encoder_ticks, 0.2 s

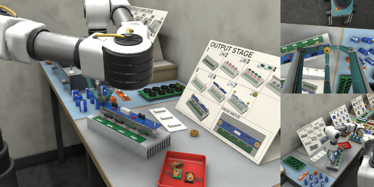R joints 84 64 -67 132 -88 102 -167, 362 -208 882, 0 0 -100, 60 80 0, 21, tips 0 -17 199, 14 8 199, -15 8 199. Torso joints 249. Base. Camera -59 -1003 1246, 55 75 -36, 80 -59 0
2999,2778,1287,3546,1047,3209,149,21,0,-17,199,14,8,199,-15,8,199,249,0,0,2048

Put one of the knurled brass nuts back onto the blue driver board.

2997,2779,1288,3547,1048,3209,359,7,0,-6,196,2,-1,194,0,-2,193,249,0,0,2048
